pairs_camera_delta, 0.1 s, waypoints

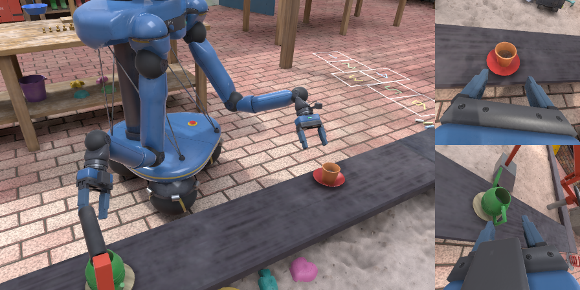R -353 194 963, 8 92 -39, -51 -30 -81, 60. L 400 -4 1391, 22 94 -27, -96 15 -25, 80. Camera 849, 1 -84 -53

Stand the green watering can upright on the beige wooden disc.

done
